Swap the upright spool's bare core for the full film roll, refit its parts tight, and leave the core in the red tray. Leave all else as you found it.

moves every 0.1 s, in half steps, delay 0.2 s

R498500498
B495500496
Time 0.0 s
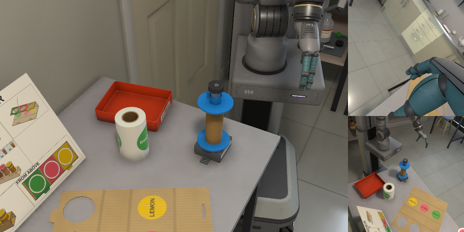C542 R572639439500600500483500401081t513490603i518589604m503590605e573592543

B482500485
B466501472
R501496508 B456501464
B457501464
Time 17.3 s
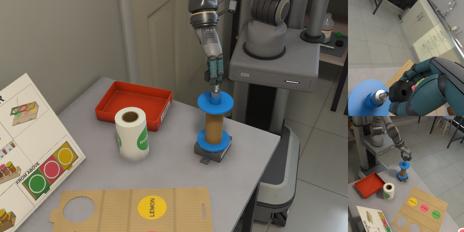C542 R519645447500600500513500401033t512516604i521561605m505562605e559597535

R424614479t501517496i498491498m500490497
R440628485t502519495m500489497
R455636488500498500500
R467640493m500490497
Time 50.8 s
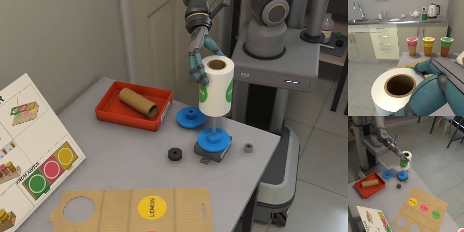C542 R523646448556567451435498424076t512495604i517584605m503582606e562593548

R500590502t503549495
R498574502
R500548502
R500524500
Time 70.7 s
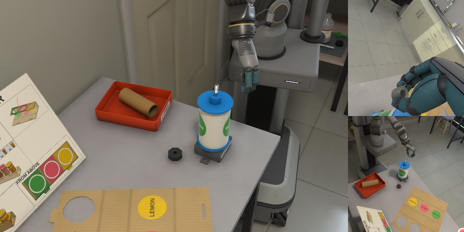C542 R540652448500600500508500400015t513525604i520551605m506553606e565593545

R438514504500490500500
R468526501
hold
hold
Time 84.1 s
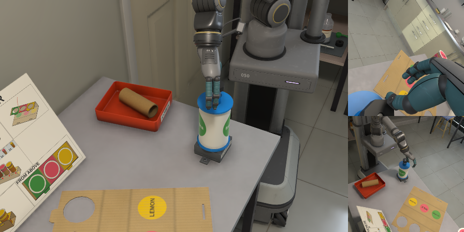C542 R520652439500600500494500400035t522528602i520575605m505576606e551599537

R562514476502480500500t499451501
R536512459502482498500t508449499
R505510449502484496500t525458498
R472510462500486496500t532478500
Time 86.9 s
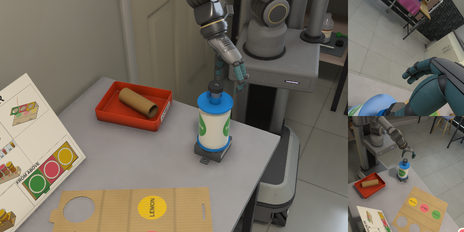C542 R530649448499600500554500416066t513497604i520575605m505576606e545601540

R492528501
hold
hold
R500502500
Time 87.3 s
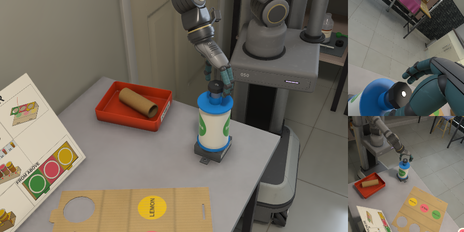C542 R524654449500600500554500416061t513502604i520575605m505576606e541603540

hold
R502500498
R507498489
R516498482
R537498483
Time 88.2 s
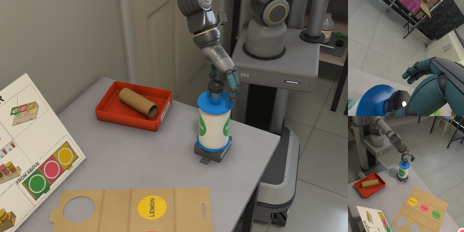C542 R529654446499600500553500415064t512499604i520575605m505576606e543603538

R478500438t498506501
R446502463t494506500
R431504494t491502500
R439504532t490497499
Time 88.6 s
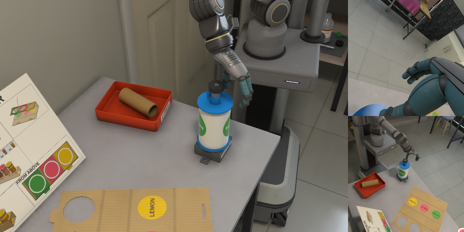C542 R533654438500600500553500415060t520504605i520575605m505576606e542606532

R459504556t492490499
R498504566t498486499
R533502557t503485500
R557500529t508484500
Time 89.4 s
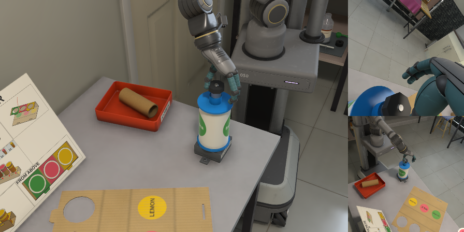C542 R528655444499600500554500416062t487501598i520575605m505576606e542604537

R528454475t541508506
R495456529t539516504
R459476574t535521503
R431516579t503511500
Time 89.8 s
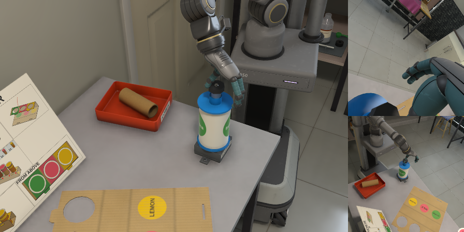C542 R529653438500600500555500416077t498486599i520575605m505576606e541606532

R452538549t490502501
R484534518t488498502
Rt488498501
hold
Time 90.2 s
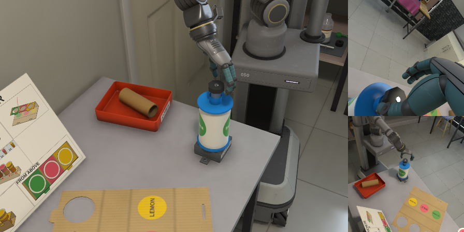C542 R524652448500600500554500416058t525505604i520575605m505576606e542603539

hold
hold
Ri500499500
Rt500505500i500495500m500495500
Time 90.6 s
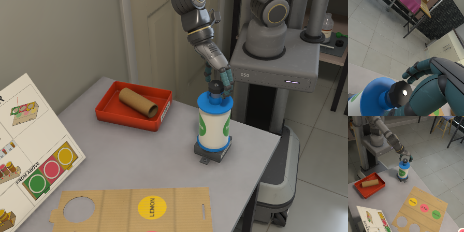C542 R524654449500600500553500416060t513503605i520575605m505576606e541603539

R500500500
Ri500495500m500495500
Rt500504500i500495500m500495500
Rt500504500i500495500m500495500
Rt500504500i500495500m500495500
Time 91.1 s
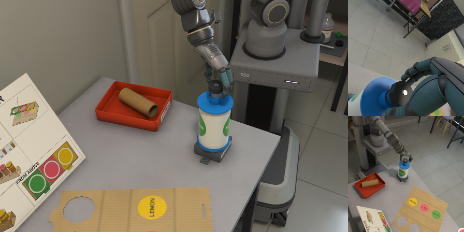C542 R524654449500600500553500416051t513507605i520570605m505571606e541603539

Rt500504500i500495500m500495500
Rt499504500i500495500m500494500
Rt499504500i500495500m500494500
Rt500504500i500495500m500500499
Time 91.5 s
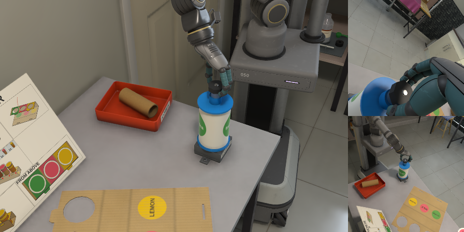C542 R524654449500600500554500416040t513512605i520564605m505565606e541603539

Rt500500499i500499500m500498499
Rt501517497i499492498m500490497
Rt503531490i498485495m500482494
Rt503532490i498483496m499482494
R500500500500518500500t504535487i498482495m499481493
R500498500500546500500t504536486i498481494m499480492
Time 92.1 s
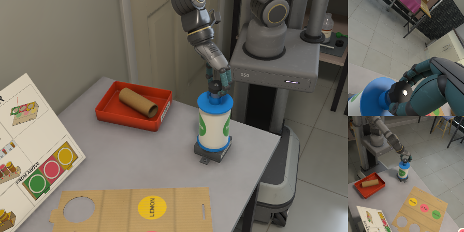C542 R524655449500600500553500415033t512516604i520560605m505562605e541603539

R498500500500572500500t505538484i498480493
R498500500500586500500t508540482i497480493m500479491
R496498500498594500500
R494498501498596500500t515539483
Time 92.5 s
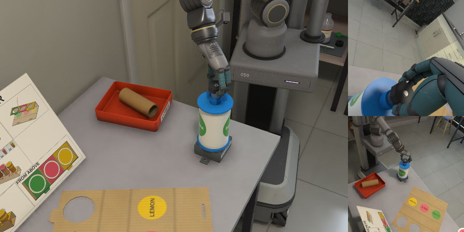C542 R524655449500600501531501405031t506517604i521559605m505562605e546600541

R494498501498596500500
R494498501500596500500t518539483m498477491
R494498501500584500500t520539482
R492498503500566502500
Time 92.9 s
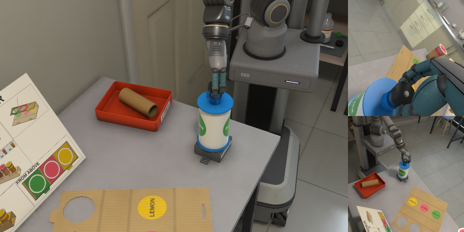C542 R525655448500600500481500402030t502518603i521558605m507563605e559594544

R490498505500552502500t522539482m498476490
R490498505500542502500
R490498505500538500500t524539482
R498500502500498500500
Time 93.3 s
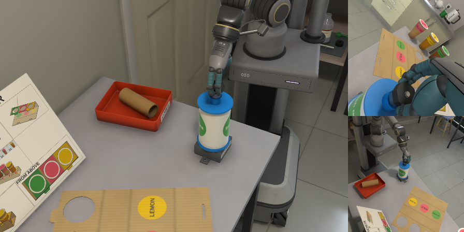C542 R525655448500600500449500414028t501519603i521557604m509563605e565593543

Rt525539481i496483494m495475489
hold
hold
hold
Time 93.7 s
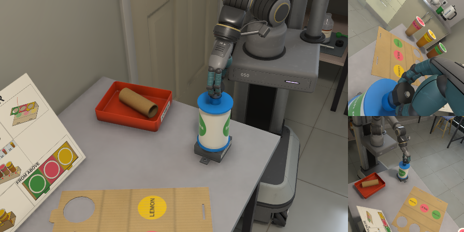C542 R525655448500600499448500415029t503518603i521556605m509563605e565593543

R498498502500502500500t520538483i496483494
R498498502500500500500t511518496i498492498m497489497
Rt500499500i500501500m500500501
R498498502502500500500m500501500
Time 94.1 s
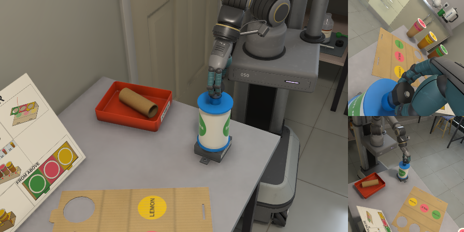C542 R525655448500600499449499414029t503518603i521557605m509563605e565593543

Rt501499500i500502500m500501500
Rt501498500i500502500m500501499
R496498500t501496500i499504500m500503500
R496494500t505491500i499510500m499508499
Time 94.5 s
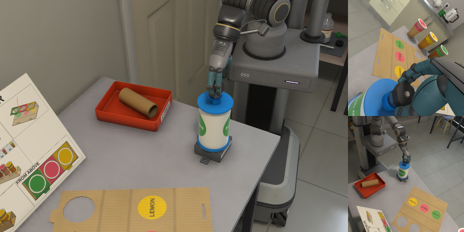C542 R525654448500600500449500414034t503516603i522559605m510566606e565593544

R498474500t507488501i498518500m497513500
R500452502t507485501i498519500m497515500
R510432519t505484501i499517500m497516500
R520424542t503485499i500512499
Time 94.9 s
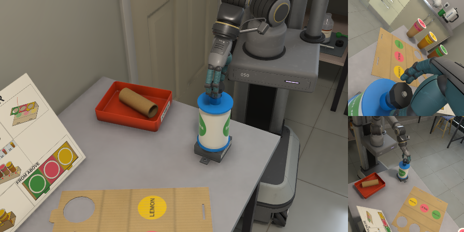C542 R525652448500600500449500414056t508506604i521573605m508576605e565593544

R530428568i500507499
R538436583t501496499
R535452581
R530464570
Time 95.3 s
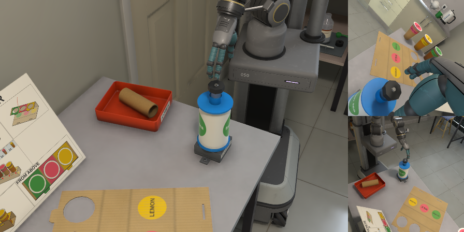C542 R528641455500600500449500414081t512490603i520588605m506589605e572592548

R520480546
R510490523
hold
hold
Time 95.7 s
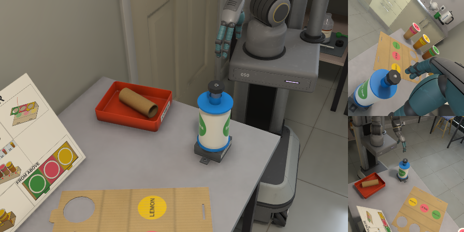C542 R533635466500600500449500414081t513489603i520589604m506589605e584592556

hold
hold
hold
hold
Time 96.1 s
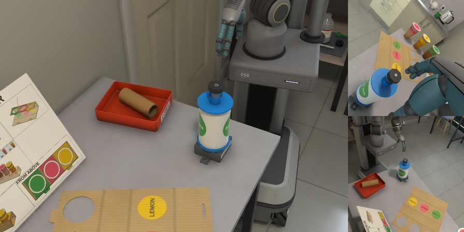C542 R533635466500600500449500414081t513489603i520589604m506589605e585592557

hold
hold
hold
hold
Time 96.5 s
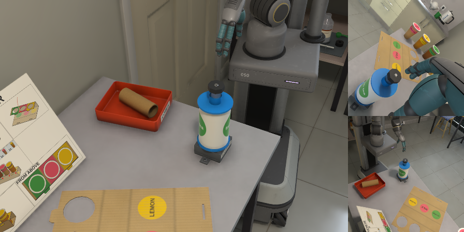C542 R533635466500600500449500414081t513489603i520589604m506589605e585592557

done
